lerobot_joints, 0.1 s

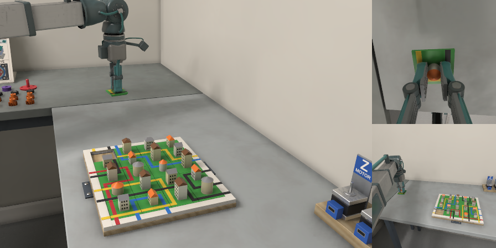R joints -19 93 116 116 0 -93 11, 704 223 92, 0 1 -100, 14 -99 -1, 16. Torso joints 594. Base. Camera 522 -851 404, 34 86 -38, 93 -35 2
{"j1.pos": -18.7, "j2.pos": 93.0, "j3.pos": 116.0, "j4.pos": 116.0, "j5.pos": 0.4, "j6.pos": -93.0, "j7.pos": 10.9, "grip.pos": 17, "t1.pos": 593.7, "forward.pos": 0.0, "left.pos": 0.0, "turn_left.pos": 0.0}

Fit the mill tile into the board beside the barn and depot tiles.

{"j1.pos": -14.3, "j2.pos": 93.8, "j3.pos": 99.5, "j4.pos": 99.5, "j5.pos": -0.2, "j6.pos": -94.0, "j7.pos": -9.5, "grip.pos": 0, "t1.pos": 593.7, "forward.pos": -0.1, "left.pos": 0.0, "turn_left.pos": 0.0}
